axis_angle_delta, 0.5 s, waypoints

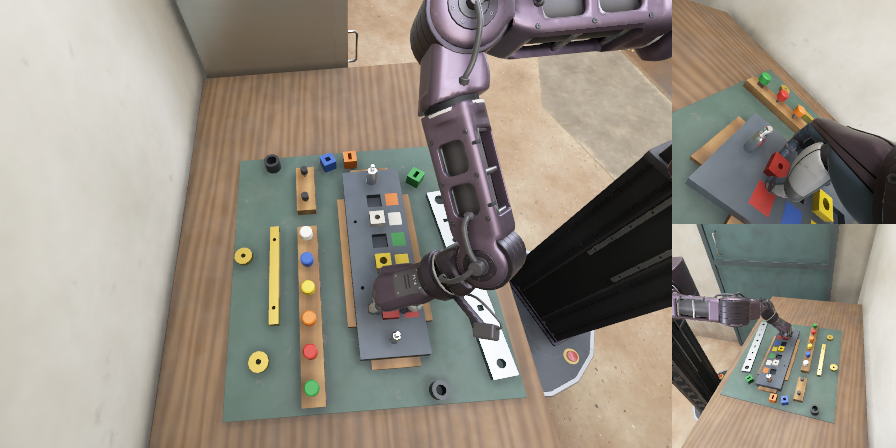R 512 -77 42, 1 0 -100, 93 -36 1, 17, tips 13 19 104, 13 60 105, 6 37 55, -9 36 48, -18 34 44. Base. Camera 630 17 599, -16 -43 -89, -91 41 -3

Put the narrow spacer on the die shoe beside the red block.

position: 0.1 0.0 0.6; gripper: 1.7; thumb: -0.1 -0.1 0.0; index: 0.0 -0.1 0.0; middle: 0.0 -0.1 0.7; ring: 0.0 -0.2 0.7; little: 0.1 -0.1 0.5
base: 0.0 0.0 0.0
